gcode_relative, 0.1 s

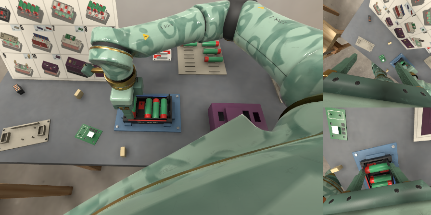R 366 -62 52, 0 0 -100, 87 -49 0, 69. L 492 174 318, 0 0 -100, 0 -100 0, 110. Base. Head -29 62. Camera 117 -31 471, 41 -23 -88, -48 -88 0

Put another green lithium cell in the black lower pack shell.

T1 G91 G1 X0.5 Y0.4 Z-0.9 A0.0 B0.0 C0.0 S59.3
